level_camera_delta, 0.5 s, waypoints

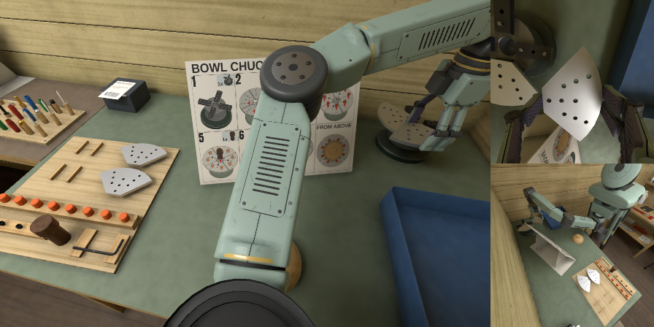R 408 328 402, -1 100 -1, -4 -1 -100, 84. Base. Head -4 47. Camera 1328, 0 73 68, 100 0 0

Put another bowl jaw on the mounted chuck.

R565528550501520499490 B500500500
